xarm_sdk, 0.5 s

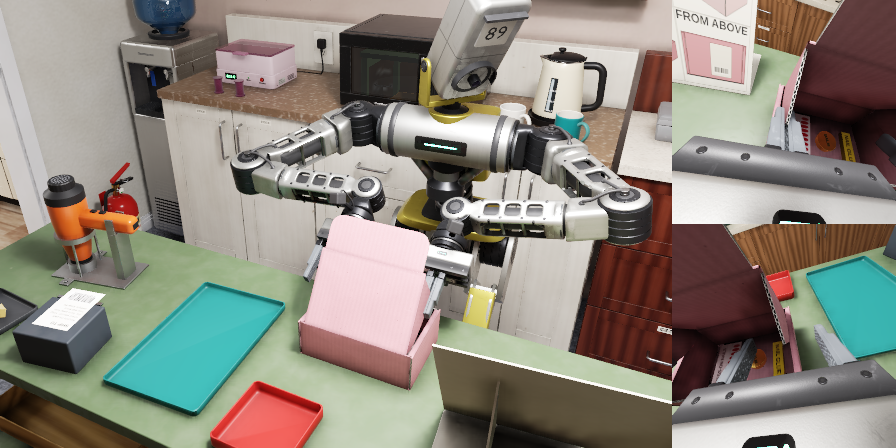R 493 -94 107, 89 -2 -46, -3 -100 -1, 81. L 505 98 105, 89 -2 -45, -1 -100 1, 2. Base. Camera 1337 323 770, -78 -37 -50, -42 91 -2
right.set_servo_cartesian([492.8, -93.8, 107.1, -178.4, -62.4, -3.2])
right.set_gripper_position(626)
left.set_servo_cartesian([504.9, 97.8, 105.1, 178.4, -63.2, 0.7])
left.set_gripper_position(16)
base.move(0.0, 0.0, 0.0)

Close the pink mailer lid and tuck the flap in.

right.set_servo_cartesian([465.1, -143.0, 136.7, -178.8, -53.0, 12.4])
left.set_servo_cartesian([505.1, 97.8, 104.4, 178.4, -63.0, 0.7])
left.set_gripper_position(0)
